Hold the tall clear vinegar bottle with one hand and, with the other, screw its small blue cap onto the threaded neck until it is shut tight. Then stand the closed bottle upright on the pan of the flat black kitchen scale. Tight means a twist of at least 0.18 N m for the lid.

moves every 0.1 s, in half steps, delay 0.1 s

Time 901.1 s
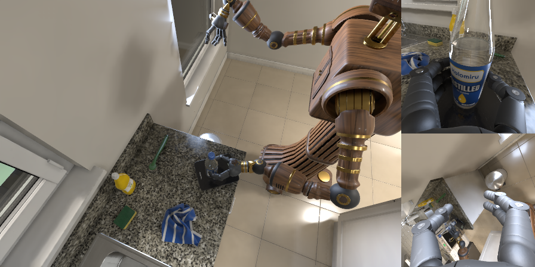C560 R513685515458584464567555550059t500461645i523538646m500537646r477603629e605681508 L509740338401515506506500600057t500539644i523465647m500464646r477464647e634700292

hold
hold
L502498500
L502504500
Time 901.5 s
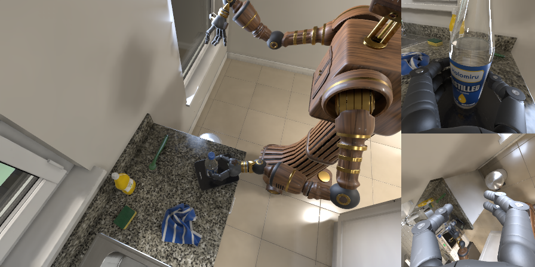C560 R513686515458584464567555550059t500461645i523538646m500537646r477603629e605681508 L508740338401515506506500600057t500539644i523465647m500464646r477464647e634700292

L502506502
L502496500
hold
L500496500
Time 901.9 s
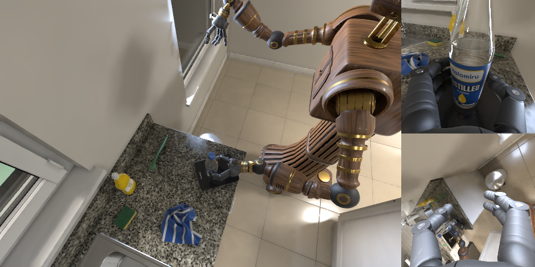C560 R513685515458583464566555550059t500461645i523538646m500537646r477603629e605681508 L509740338401515506506500600057t500539644i523465647m500464646r477464647e634701293

hold
hold
hold
L502498502t500468492i500519496m500518497r500519496
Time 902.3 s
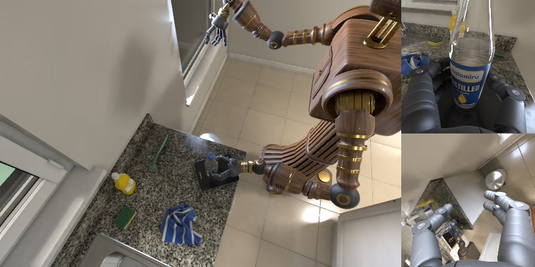C560 R513685515458584464567555550059t500461645i523538646m500537646r477603629e605681508 L509741338401515506506500600057t500539644i523465647m500464646r477464647e634701292

Lt500485498i500509499m500508499r500509499
Lt500501500i500499500m500499500r500499500
Lt500502500i500498500m500498500r500498500
Lt500503500i500497500m500497500r500497500
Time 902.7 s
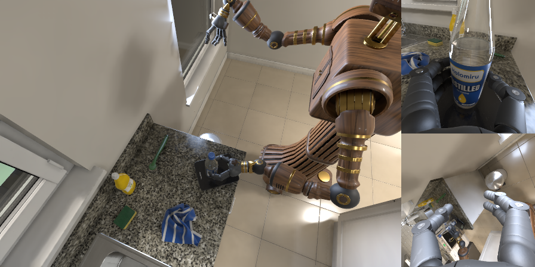C560 R513685515458583464567555550059t500461645i523538646m500537646r477603629e605681508 L509741338401515506506500600059t500540644i523464647m500464647r477464647e634701293

Lt500503500i500497500m500497500r500497500
Lt500509500i500489500m500490500r500490500
Lt500516501i500483500m500483500r500483500
Lt500516501i500483500m500483500r500483500
